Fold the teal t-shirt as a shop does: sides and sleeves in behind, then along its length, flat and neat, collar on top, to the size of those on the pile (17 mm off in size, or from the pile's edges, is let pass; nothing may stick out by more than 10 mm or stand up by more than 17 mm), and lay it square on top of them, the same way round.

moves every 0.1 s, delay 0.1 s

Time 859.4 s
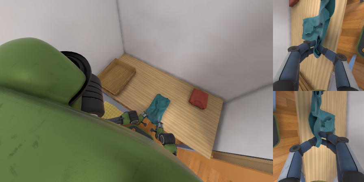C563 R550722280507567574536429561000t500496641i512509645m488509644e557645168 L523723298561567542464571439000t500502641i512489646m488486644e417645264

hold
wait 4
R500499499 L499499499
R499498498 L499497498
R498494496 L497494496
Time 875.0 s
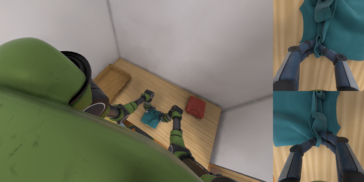C563 R563747298475595520554497584000t500496642i512508645m488509644e559656228 L537747317528595486446504416000t500503641i512490646m488486644e474656287

R499491498503500498500 L498491498503501498500
R499487498504500497500 L497487496505501497500
R498483497506500496500 L497483496506501496500
R497479496507500495500 L496479494507501495500
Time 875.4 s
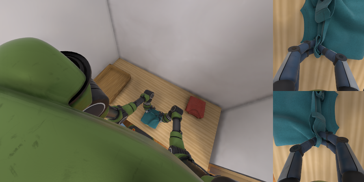C563 R562745298477595523554493584000t500496642i512508645m488509644e558656225 L536745317530595489445507417000t500503641i512490646m488486644e471656284

R497477495509501494500 L495477493508501495500
R496476494509501494500 L494476492509501494500
R495476492510501494500 L493476491509501494500
R493477490510500494500 L492476489509500494500
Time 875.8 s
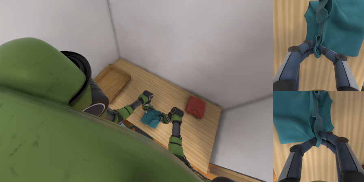C563 R562737297484593532554481582000t500496642i512508645m488509644e554657215 L535737315535594497445518418000t500503641i512490646m488486644e463657276

R492478488510500493500 L491477488509500494500t500486493
R491478487510500493500 L491478487510500493500
R491478486510500494500 L490479486510500493500
R490479485509500494500 L490480485510500493500i500517492m500510496
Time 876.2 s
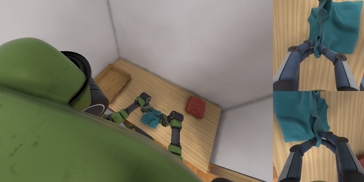C563 R560729294492590543552468579000t500496642i512508645m488509644e551656202 L532729312542590508447531421000t500502641i512490646m488486644e453656268

R490480484509500494500 L490480484509500494500
R489482483508500495500 L489481484508500495500
R489483482507500496500 L488482483507500495500m500511496
R488484482507500496500 L488484482506500495500
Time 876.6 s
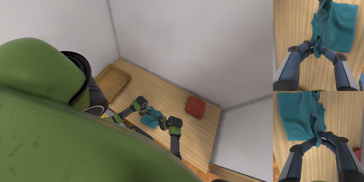C563 R557722289498585552549456575000t500496642i512508645m488509644e549654190 L529722307548586517450544425000t500502641i512489646m488486644e442654261

R488485482507500496500 L487485482506500496500i500518492
R487487481506500496500 L487487481506500496500t500486492
R487488480506500496500 L487488480506500496500
R487490479505500497500 L487490479505500496500
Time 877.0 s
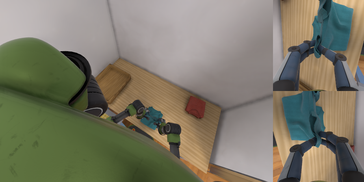C563 R552717283502581558547448571000t500496642i512508645m488509644e550650178 L525717301553582524452552429000t500502641i512489646m488486644e431650257

R487492479505500497500 L486491480505500496500
R487494480505500497500 L487493481504500497500
R488495482504500497500 L488495483504500497500
R491496486504500498500 L491497486503500498500
